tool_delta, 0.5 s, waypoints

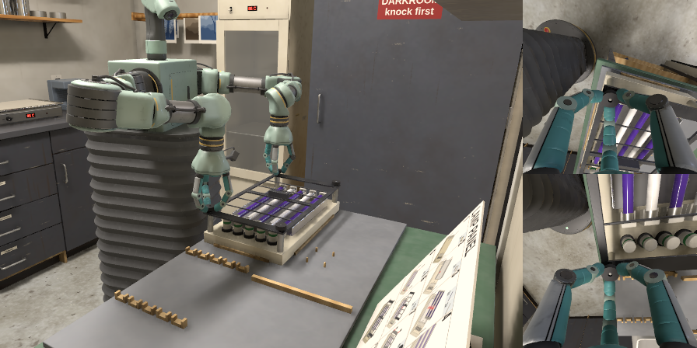R -125 394 963, -5 100 1, 41 3 -91, 20, tips 0 -18 147, 16 10 146, -15 8 146. L 61 395 1286, 0 100 1, 96 0 28, 19, tips 0 19 146, 14 -11 146, -14 -9 146. Base. Camera 1359, 1 30 95, 100 -2 0

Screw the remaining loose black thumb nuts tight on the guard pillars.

R501502499506504641485t500519491i481488488m518489489 L499502498499499640485t500484493i482517487m518511488 B500500500
